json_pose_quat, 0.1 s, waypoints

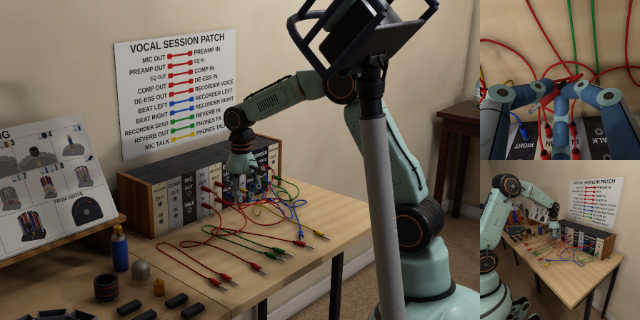R 472 69 109, -1 -1 -100, 61 79 -1, 6, tips 0 -16 145, 7 6 143, -6 5 142. Base. Camera -597 1187 782, 65 -68 -33, -72 -69 0
{"arm": {"position": [0.472, 0.069, 0.109], "rotation": [0.003, -0.323, -0.946, 0.006], "gripper": 0.006, "thumb": [0.000, -0.016, 0.145], "index": [0.007, 0.006, 0.143], "middle": [-0.006, 0.005, 0.142]}, "base": [0.000, 0.000, 0.000]}

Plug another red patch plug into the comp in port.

{"arm": {"position": [0.509, 0.140, 0.094], "rotation": [0.002, -0.063, -0.998, 0.001], "gripper": 0.021, "thumb": [0.000, 0.013, 0.127], "index": [-0.019, -0.011, 0.118], "middle": [0.019, -0.011, 0.119]}}
